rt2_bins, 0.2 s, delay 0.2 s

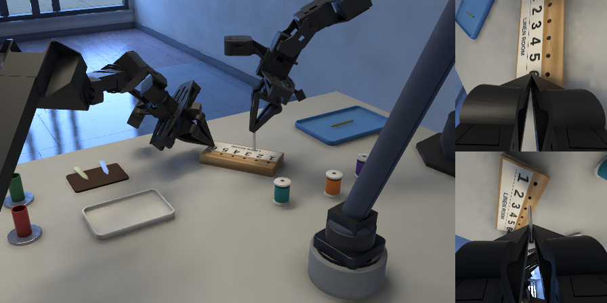R 306 -102 92, 24 36 -90, -80 60 2, 4. L 403 -71 31, -24 -61 -75, -42 77 -49, 0. Camera -310 451 445, 70 -56 -44, -63 -78 -1

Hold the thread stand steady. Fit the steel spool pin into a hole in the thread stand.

0 147 136 129 128 128 128 255 128 128 128 128 128 128 255
